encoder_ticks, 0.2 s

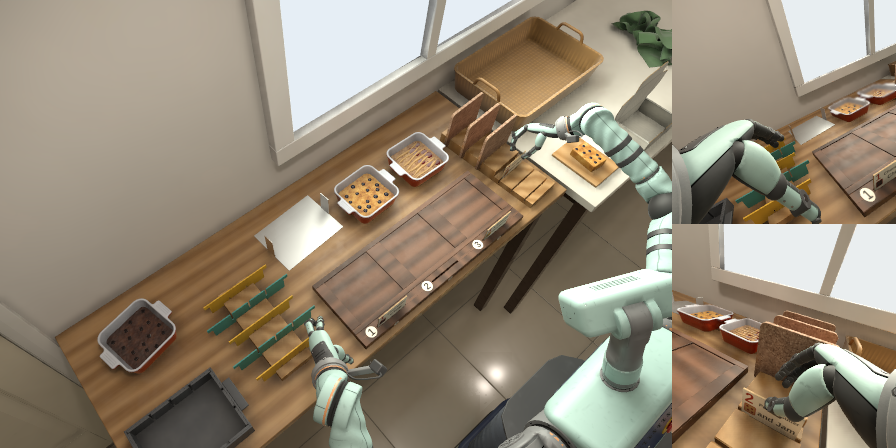R joints 68 83 -22 75 130 -77 34, 657 -387 99, 4 55 -83, 99 5 9, 24, tips 12 21 104, 18 58 106, 3 57 105. L joints 31 99 30 94 136 -89 54, 531 391 233, 16 -45 -88, -98 0 -17, 81, tips 13 10 103, 18 -89 104, 3 -89 105. Torso joints 88. Base. Camera 256 610 1217, 41 -34 -85, -64 -77 0
2816,2992,1803,2900,3527,1176,2439,24,12,21,104,18,58,106,3,57,105,2404,3178,2388,3121,3593,1038,2664,81,13,10,103,18,-89,104,3,-89,105,88,0,0,2048

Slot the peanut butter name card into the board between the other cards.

2794,2991,1806,2915,3513,1198,2429,20,12,24,104,18,55,106,3,54,105,2404,3178,2387,3121,3593,1038,2664,81,13,10,103,18,-89,104,3,-89,105,88,0,0,2048
